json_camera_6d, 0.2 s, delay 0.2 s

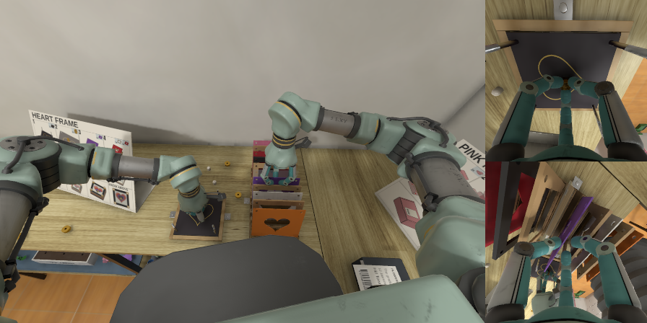R 106 57 620, 0 72 70, -5 69 -72, 19, tips 0 -18 146, 15 9 147, -15 9 147. L -153 179 682, -1 64 76, 47 68 -57, 10, tips 0 12 145, 11 -7 145, -12 -7 145. Base. Camera 669, 0 -65 -76
{"right": {"position": [0.106, 0.057, 0.620], "rotation": [0.999, 0.036, -0.031, -0.047, 0.695, -0.718], "gripper": 0.019, "thumb": [0.000, -0.018, 0.146], "index": [0.015, 0.009, 0.147], "middle": [-0.015, 0.009, 0.147]}, "left": {"position": [-0.153, 0.179, 0.682], "rotation": [0.881, -0.357, 0.309, 0.472, 0.676, -0.566], "gripper": 0.010, "thumb": [0.000, 0.012, 0.145], "index": [0.011, -0.007, 0.145], "middle": [-0.012, -0.007, 0.145]}, "base": [0.000, 0.000, 0.000]}

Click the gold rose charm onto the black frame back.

{"right": {"position": [0.106, 0.055, 0.623], "rotation": [0.999, 0.036, -0.031, -0.047, 0.694, -0.719], "gripper": 0.019, "thumb": [0.000, -0.018, 0.146], "index": [0.015, 0.009, 0.147], "middle": [-0.015, 0.009, 0.147]}, "left": {"position": [-0.154, 0.189, 0.692], "rotation": [0.882, -0.354, 0.312, 0.472, 0.674, -0.569], "gripper": 0.015, "thumb": [0.000, -0.009, 0.133], "index": [-0.016, 0.009, 0.125], "middle": [0.015, 0.009, 0.125]}, "base": [0.000, 0.000, -0.001]}
